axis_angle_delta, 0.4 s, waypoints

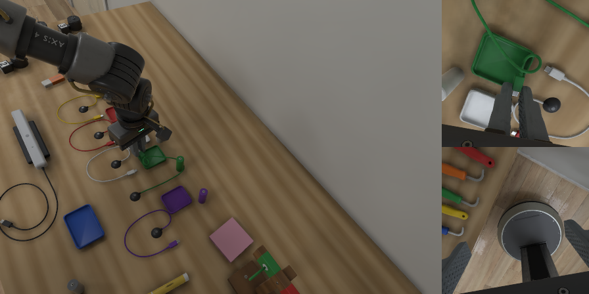R 456 25 1055, 0 0 -100, 0 -100 0, 110. L 257 728 837, 0 0 -100, -46 -89 -1, 10. Camera 480 350 1487, -3 58 -82, 96 25 15

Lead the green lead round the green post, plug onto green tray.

right position: 0.0 0.0 0.0
left position: 2.3 0.3 -0.7; rotation: -0.03 0.00 -1.00 17.9; gripper: 0.0
